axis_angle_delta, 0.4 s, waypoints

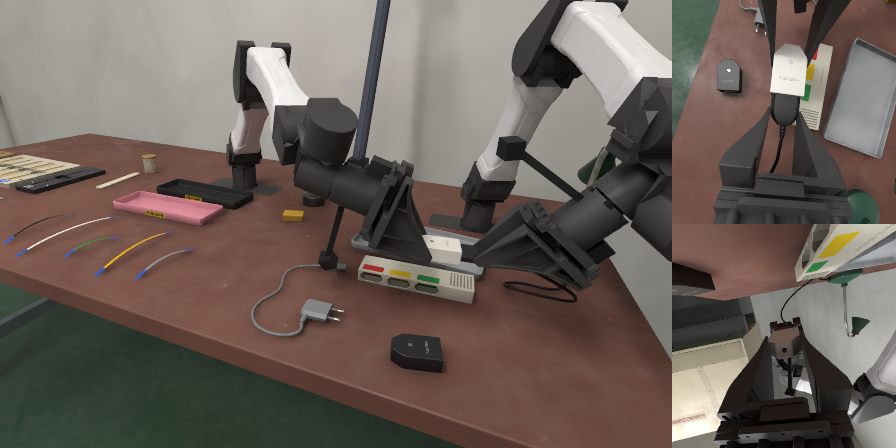R 410 225 897, -16 94 -31, -99 -17 -1, 39. L 399 301 906, 6 -61 -79, -100 -9 0, 34. Camera 869 266 1135, -85 -31 -42, -36 93 4

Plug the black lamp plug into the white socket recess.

right position: 0.1 0.0 0.0; rotation: 0.72 0.70 0.01 0.2; gripper: 2.9
left position: 0.0 -0.2 0.0; rotation: -0.07 0.81 0.59 0.4; gripper: 2.4
